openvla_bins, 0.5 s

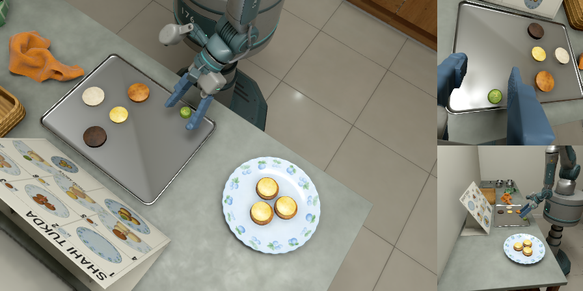R -117 -105 964, -64 60 48, -60 -78 19, 68. Camera 1745, 8 -40 -91

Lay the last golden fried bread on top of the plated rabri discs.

65 77 154 124 157 190 194
